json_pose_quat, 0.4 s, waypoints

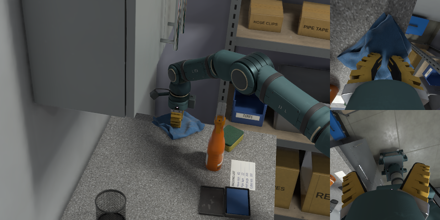R 458 75 248, 0 0 -100, 0 -100 0, 87. L 439 722 15, 0 0 -100, 99 14 0, 15. Camera -905 384 1058, 78 22 -59, 31 -95 5
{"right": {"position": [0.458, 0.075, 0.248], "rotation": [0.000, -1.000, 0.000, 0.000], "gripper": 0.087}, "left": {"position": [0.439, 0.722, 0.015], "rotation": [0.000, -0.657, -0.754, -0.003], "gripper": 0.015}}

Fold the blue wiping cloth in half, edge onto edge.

{"right": {"position": [0.459, 0.075, 0.248]}, "left": {"position": [0.419, 0.722, 0.013], "rotation": [0.000, -0.657, -0.754, -0.002], "gripper": 0.013}}
